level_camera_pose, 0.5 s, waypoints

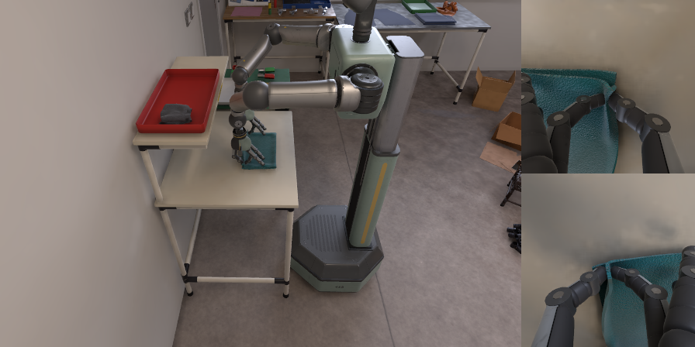R -93 1015 1453, 5 100 -1, 100 -5 -6, 1, tips 0 -9 145, 23 91 139, 0 10 146, -23 89 139. L -103 1018 1214, 6 100 -1, -100 6 7, 0, tips 0 8 144, 23 -93 137, 0 -10 144, -23 -90 139. Base. Camera 1039, -2 67 74, 100 2 0
R477754613505600499600495494001t500500500i500500500m500500500r500500500 L474754554506600499400506507000t500500500i500500500m500500500r500500500 B500500500

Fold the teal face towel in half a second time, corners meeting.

R479746613505600499600495494000t500525486i500495503m500465478r500490506 L477747553505600499400505507000t500476486i500507504m500532481r500507504
